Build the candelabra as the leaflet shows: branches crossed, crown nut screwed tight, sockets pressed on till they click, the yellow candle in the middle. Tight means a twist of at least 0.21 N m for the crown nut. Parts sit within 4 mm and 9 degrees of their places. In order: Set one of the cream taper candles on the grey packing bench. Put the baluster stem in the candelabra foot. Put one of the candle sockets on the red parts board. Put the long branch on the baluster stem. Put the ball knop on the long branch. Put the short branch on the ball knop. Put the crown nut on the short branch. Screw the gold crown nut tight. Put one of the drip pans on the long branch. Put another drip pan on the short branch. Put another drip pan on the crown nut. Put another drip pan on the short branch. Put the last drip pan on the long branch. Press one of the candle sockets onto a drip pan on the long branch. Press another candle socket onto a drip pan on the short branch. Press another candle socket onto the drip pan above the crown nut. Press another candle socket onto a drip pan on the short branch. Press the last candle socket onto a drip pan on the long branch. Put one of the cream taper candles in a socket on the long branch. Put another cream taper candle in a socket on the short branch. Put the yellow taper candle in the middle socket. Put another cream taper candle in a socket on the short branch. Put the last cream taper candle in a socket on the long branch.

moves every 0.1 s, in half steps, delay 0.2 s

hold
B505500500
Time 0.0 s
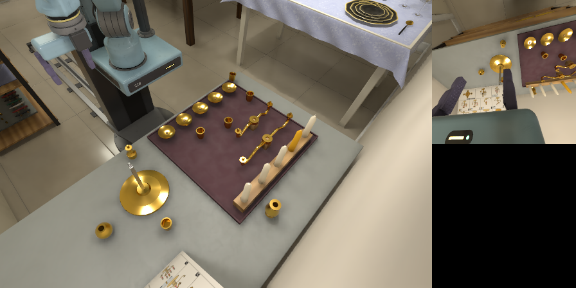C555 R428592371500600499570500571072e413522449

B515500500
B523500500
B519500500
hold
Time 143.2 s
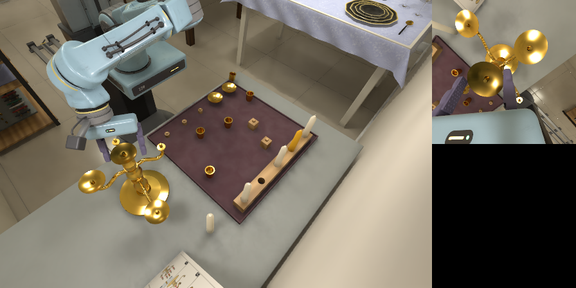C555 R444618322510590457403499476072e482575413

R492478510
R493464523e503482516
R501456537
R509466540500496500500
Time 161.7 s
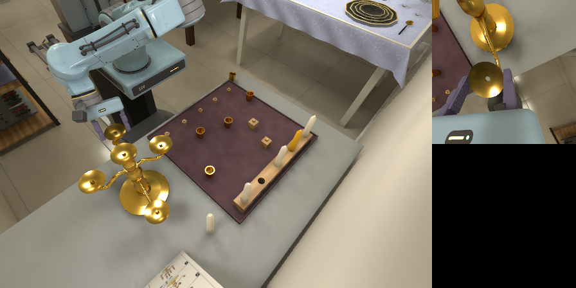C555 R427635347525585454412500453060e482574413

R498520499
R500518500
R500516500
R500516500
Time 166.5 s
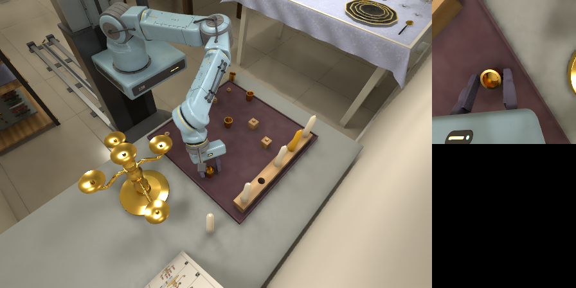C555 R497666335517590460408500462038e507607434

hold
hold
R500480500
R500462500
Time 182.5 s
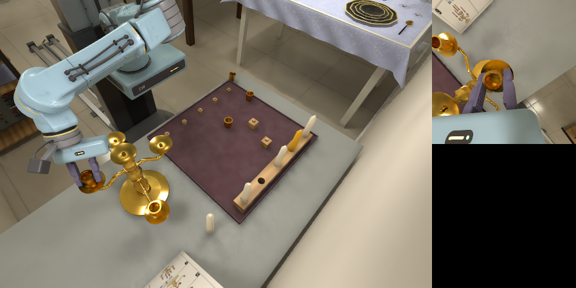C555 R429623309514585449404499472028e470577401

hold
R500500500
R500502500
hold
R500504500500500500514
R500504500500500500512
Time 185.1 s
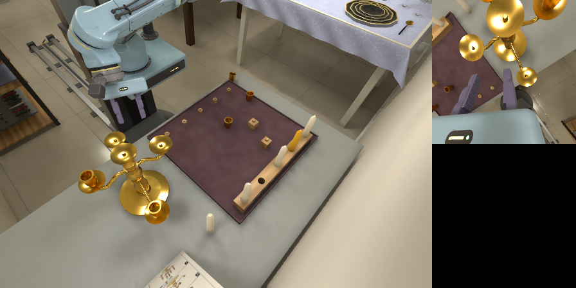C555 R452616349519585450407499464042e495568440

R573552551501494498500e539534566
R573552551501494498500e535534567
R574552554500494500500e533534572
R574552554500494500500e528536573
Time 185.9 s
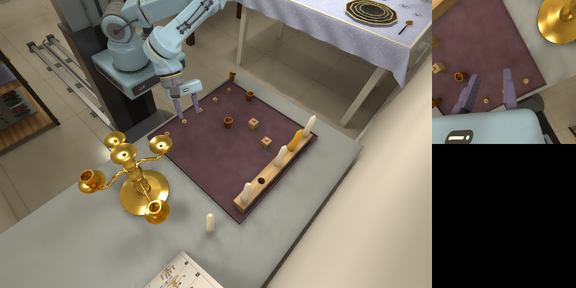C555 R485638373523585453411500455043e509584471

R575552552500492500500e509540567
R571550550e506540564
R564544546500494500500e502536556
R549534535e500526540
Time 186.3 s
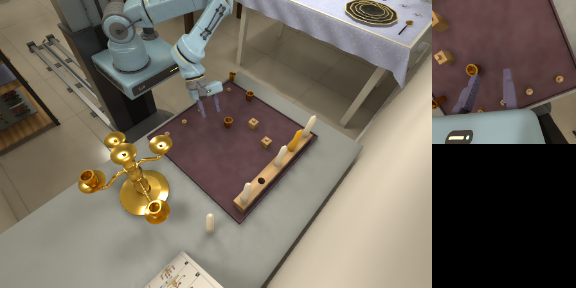C555 R501650384525585454413500451043e512593486

R532522523501498498500e499516525
R515510510
R505504504500498500500
hold
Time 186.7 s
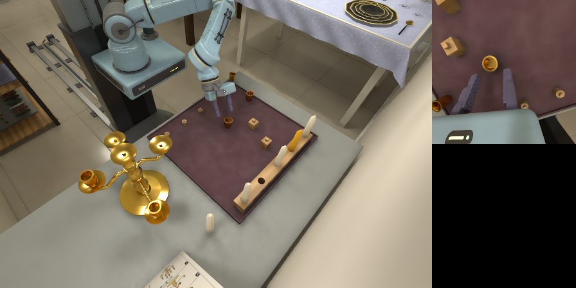C555 R511656391527585454414500449043e512597493

hold
hold
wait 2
R505512493
R509526486
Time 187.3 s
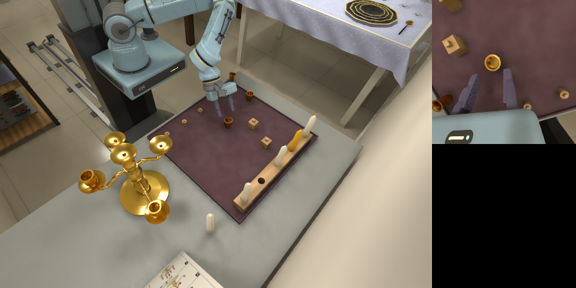C555 R511656391527585455414500449042e512597493

R511532483
R512532481
R510528485
R509524488500500500491
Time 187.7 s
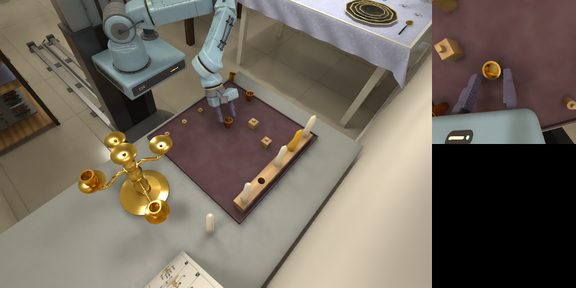C555 R513663388527585455414500449043e513601489

R508512497
R506504500500500500460
R505500504500500500465
hold
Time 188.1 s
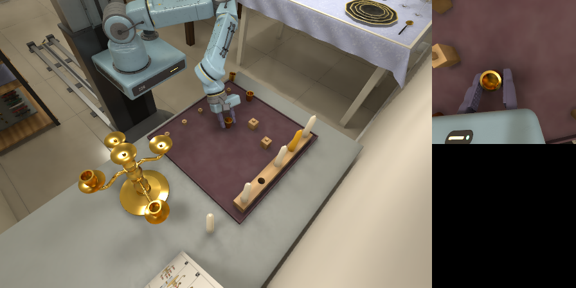C555 R515666386527585455414500449029e514603488

hold
hold
R499482497e499492502
R494462493e497480497
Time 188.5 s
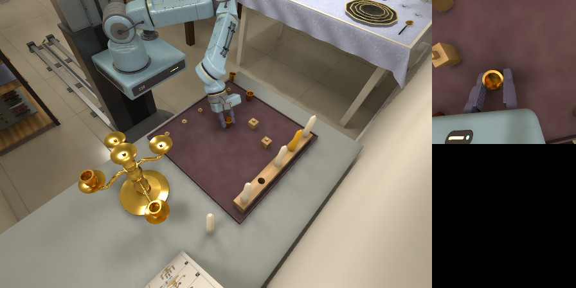C555 R515666387527585455414500449028e514603488

R477446476e497464480
R458440458500502500500e497456458
R446438450500504500500e495454447
R443436446500504500500e491454439
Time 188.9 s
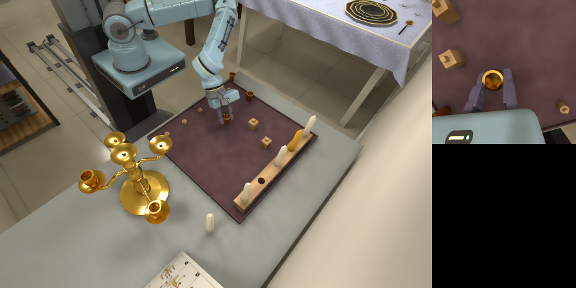C555 R510655382527585454414500449028e513597483

R443438446500504500500e487454437
R444436445500504500500e485454439
R444436445500504500500e483456438
R443436446e479458437
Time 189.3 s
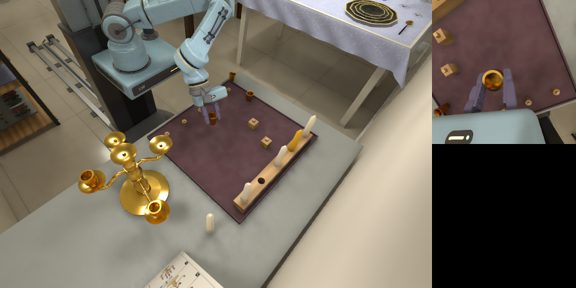C555 R497641370526585454412500452028e510586470

R441436446500502500500e475458437
R442436444500504500500e472460438
R444438445500504500500e470462439
R442438444500504500500e466462438
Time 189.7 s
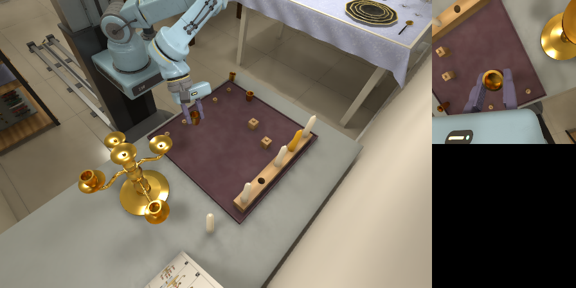C555 R485627358524585453411500454028e505577456

R440440443500506500500e464466437
R439444441e460468436
R435450439500504500500e457472432
R434456437e453476431
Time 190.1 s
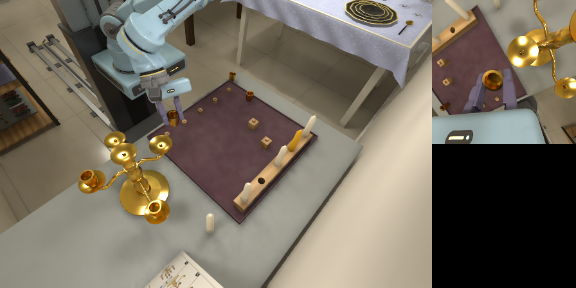C555 R471614345523585453410500457028e497569442

R434470437498502499500e453484431
R439484441498504499500e456492434
R454496457e468500449
R470502472
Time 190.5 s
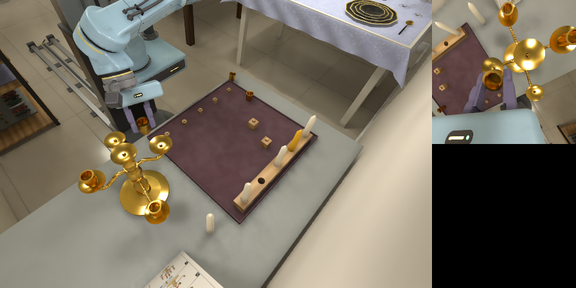C555 R457607331522585452409500459028e486565427

R486504486
hold
hold
hold
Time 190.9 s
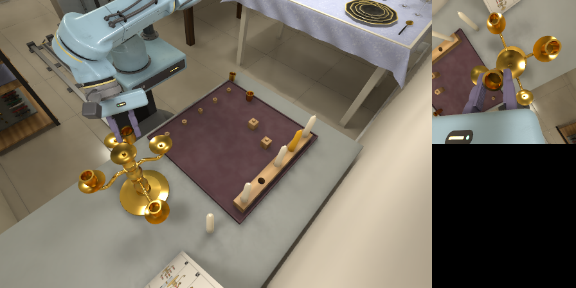C555 R453607328522585451409500459028e483566423

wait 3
R489502485502500501500
R476506472
R475510471
R486512482
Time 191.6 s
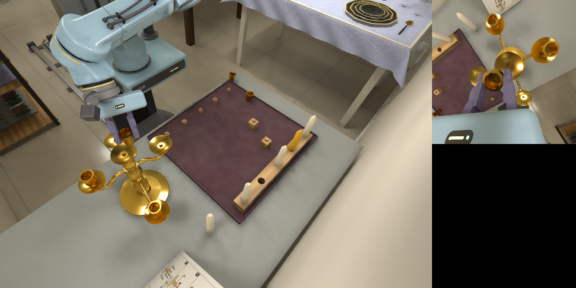C555 R450608324521585452409500459028e481566419

R493516491
R497520497
R500520500
R500520500
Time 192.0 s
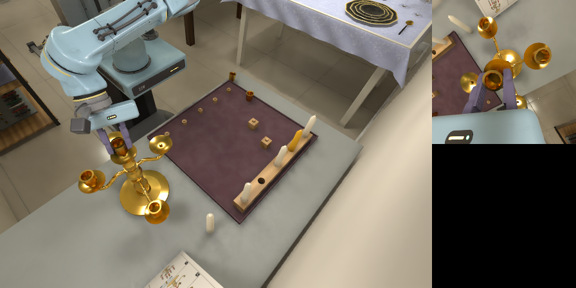C555 R448611322521585452409500459028e480568416

R500522500
R500526500
hold
hold
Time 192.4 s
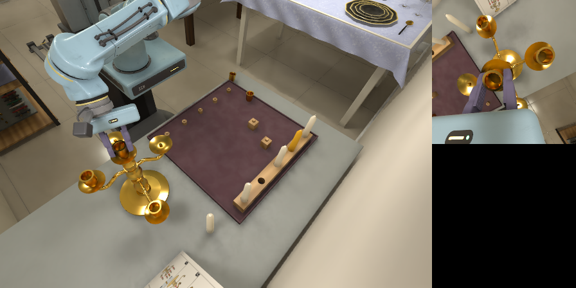C555 R448614322522584451409500459028e480569416

R500510500
R500502500e504508500
R500498500
R500496500
hold
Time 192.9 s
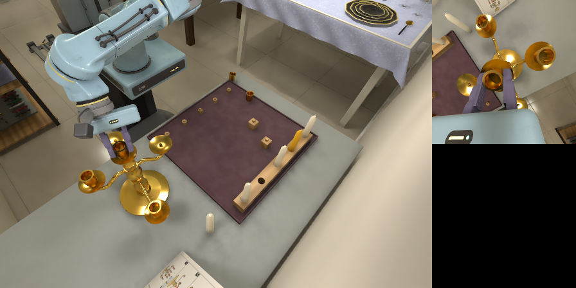C555 R448614322521585452409500459028e481570416

hold
R499500502
R499502502
hold
R500504500502500501514
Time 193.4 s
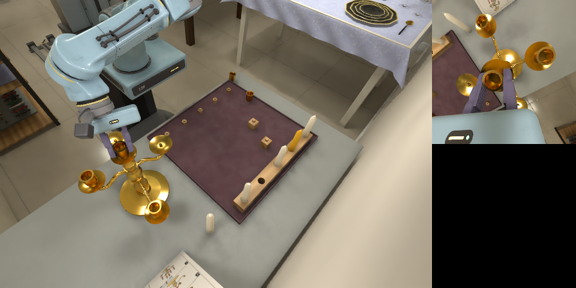C555 R448614322521585452409500459028e481570416

R500504500502500501512
hold
hold
R499498502
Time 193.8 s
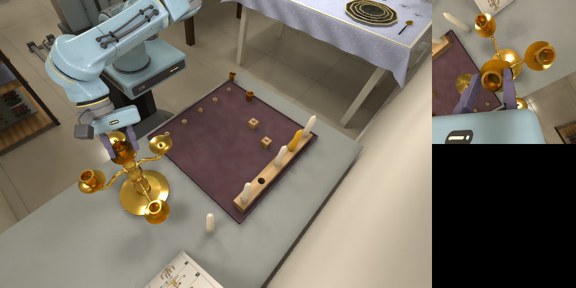C555 R448614322521585452409500459040e481570415

R493486506
R488470515
R485452529
R490442539500500500505
R501454543
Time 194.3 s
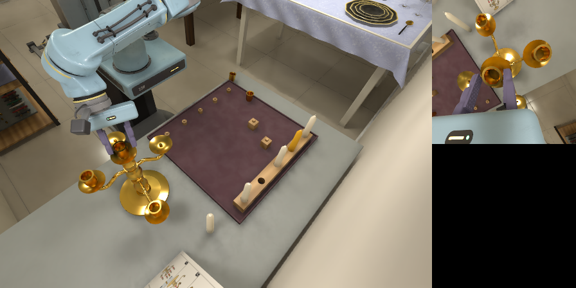C555 R446610324521585452409500459040e480565418

R513478539500496500500e515486534
R519498529500488500497
R521506523500482500500
R533518532500478500500
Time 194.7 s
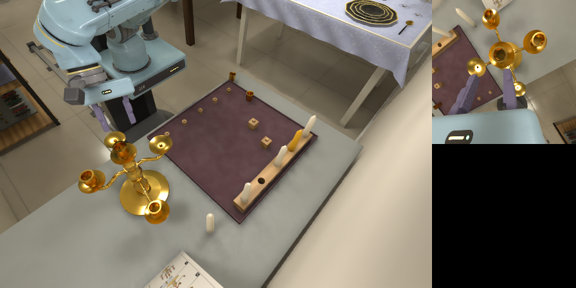C555 R447602333522585453410500457045e481561425

R550528544500474500500
R564536556500468500500
R572542564500464500500e531506548
R575544567500464500500e533510549
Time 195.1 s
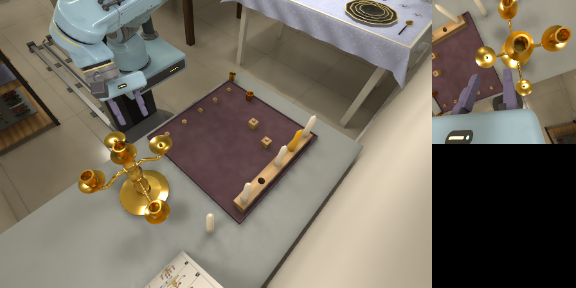C555 R456607341531585457419500441042e485559433

R574544569502464501500e528508549
R573544568503464499500e527508549
R574546569501462498500e525510548
R573544568500462500500e525510548
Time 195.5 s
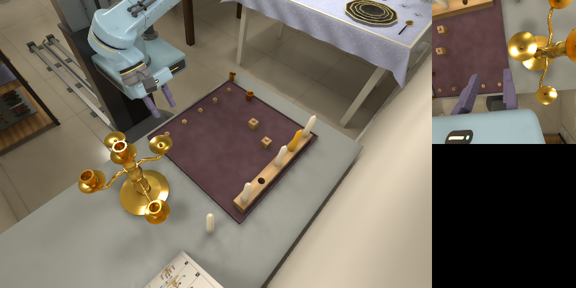C555 R473616356541585468439500421042e492562444

R573542568502464501500e523512547
R574544569502464501500e521514546
R573544568501464498500e522516545
R572544570501464498500e520518544
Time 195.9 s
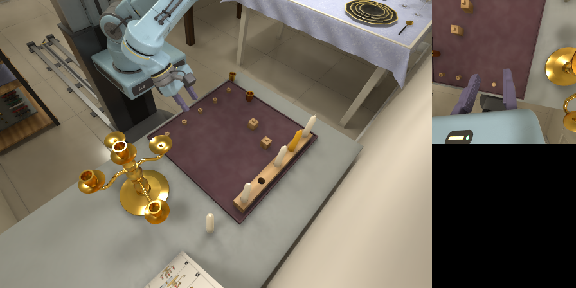C555 R489626371549585481464500407042e498565455

R574546571500462500500e519520546
R573544568500464500500e518522543
R571542567500464500500e517522541
R570544569500462500500e516524538
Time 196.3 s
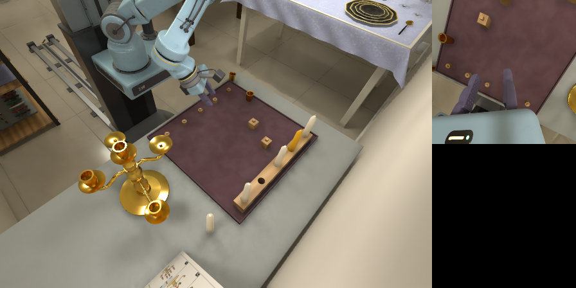C555 R506636386552585495491500400042e502569465

R571546572502462501500e516528538
R572544570503464499500e516530538
R570542569501464498500e514530535
R567542566500464500500e513530533
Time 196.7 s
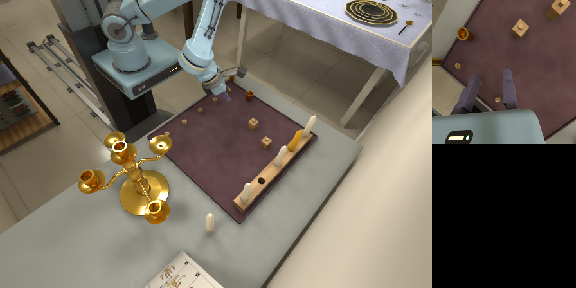C555 R522646402552585510519500402042e506575474

R564540563500466500500e513530528
R547530546500476500500e507522520
R528518528500484500500e505514510
R514508514e503508503
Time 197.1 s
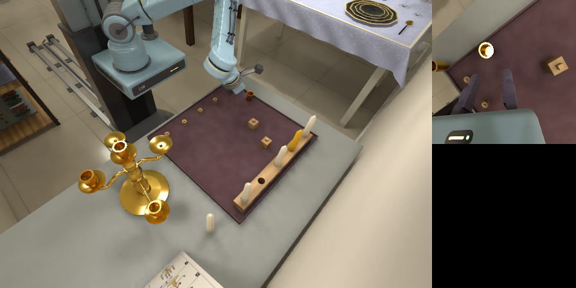C555 R536655416547585523544500410042e509581480

hold
hold
hold
hold
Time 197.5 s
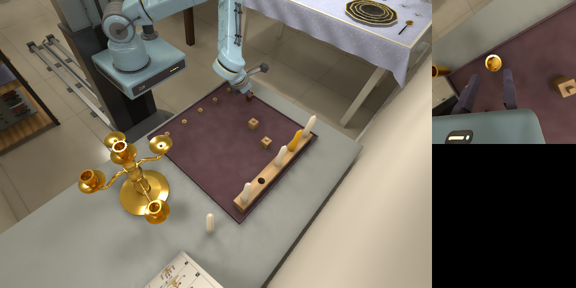C555 R539656418546585525548500412042e509582481

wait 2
R507512505
R514524508
R519532512
R517532511
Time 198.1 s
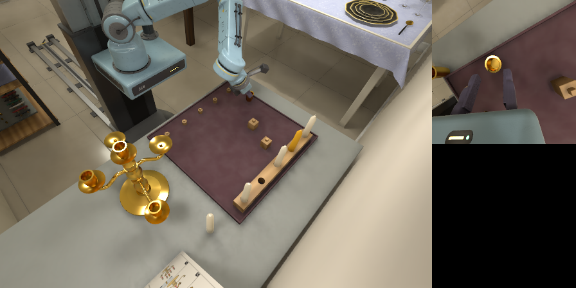C555 R540659419546585525548500412042e510584481

R515528510
R512522507500500500491
R506512507
R500504506501500498460
